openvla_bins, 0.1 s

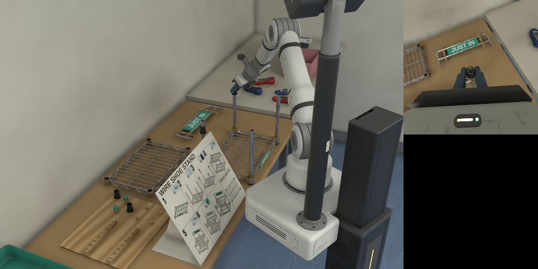R 152 -207 2205, -43 43 79, 71 -38 59, 20. Base. Camera 1196, -3 -86 -51

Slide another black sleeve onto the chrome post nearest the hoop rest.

128 130 129 128 128 128 36 128 128 128
